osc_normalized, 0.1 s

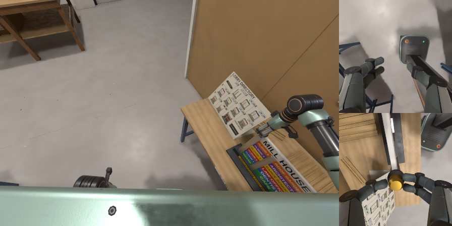R 421 -471 329, 0 0 -100, -33 94 0, 27, tips 0 -23 129, 12 21 131, -12 21 131. L 152 251 241, 0 3 -100, -4 -100 -3, 49, tips 0 34 146, 12 -32 146, -12 -32 146. Base. Camera 122 0 943, 55 1 -83, 2 -100 0

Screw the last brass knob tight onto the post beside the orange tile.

[0.000, 0.000, 0.000, 0.002, -0.005, 0.328, 0.57, 0.000, 0.000, 0.000, 0.000, 0.000, 0.000, 0.000, 0.000, 0.000, 0.000, 0.000, 0.000, 0.000, 0.000, 0.000, 0.21, 0.000, 0.000, 0.000, 0.000, 0.000, 0.000, 0.000, 0.000, 0.000, 0.000, 0.000, 0.000]
